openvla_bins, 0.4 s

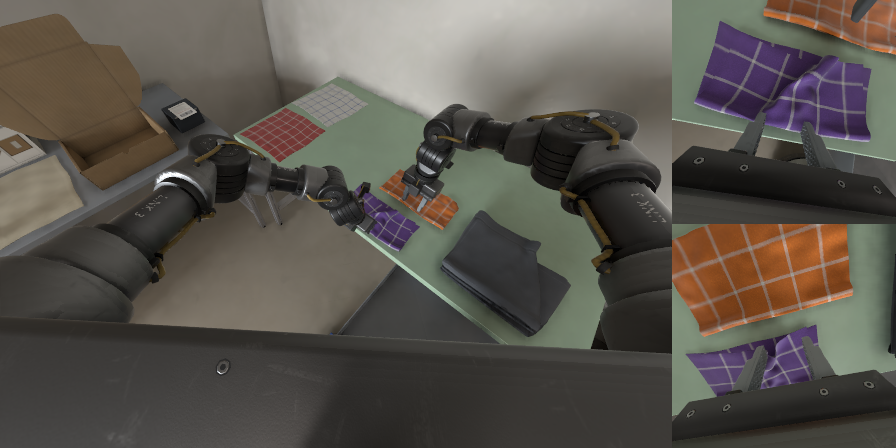R 256 -73 782, 0 52 85, 69 61 -38, 50. L 96 -8 793, 34 15 93, 73 58 -36, 50. Base. Head 3 58. Camera 1508, 0 -53 -85

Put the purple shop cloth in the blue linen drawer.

99 116 155 126 127 123 115 129 131 129 128 128 128 115 128 128 128 128 128
